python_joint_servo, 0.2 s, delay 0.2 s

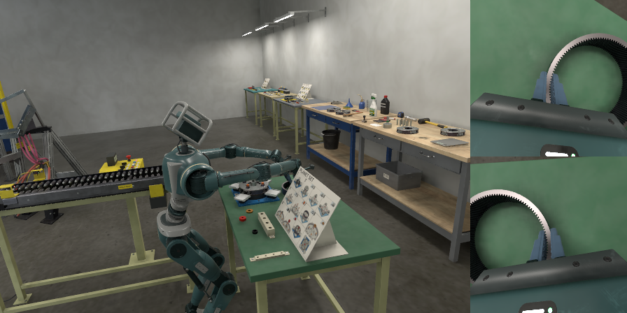R joints 92 10 -107 45 -90 58 33, 708 -111 41, 43 5 -90, 9 -100 -1, 9. L joints 88 9 -94 50 -109 67 50, 691 86 42, 44 3 -90, 8 -100 1, 9. Torso joints 351. Base. Camera -204 -1638 819, 28 91 -29, 94 -32 -8
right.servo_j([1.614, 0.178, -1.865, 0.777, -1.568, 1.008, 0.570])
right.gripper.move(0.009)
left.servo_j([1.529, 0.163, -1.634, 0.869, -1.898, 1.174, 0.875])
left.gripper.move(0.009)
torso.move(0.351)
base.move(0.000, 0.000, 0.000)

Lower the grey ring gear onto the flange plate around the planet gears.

right.servo_j([1.656, 0.199, -1.858, 0.821, -1.565, 1.040, 0.586])
right.gripper.move(0.000)
left.servo_j([1.564, 0.179, -1.623, 0.905, -1.888, 1.211, 0.883])
left.gripper.move(0.000)
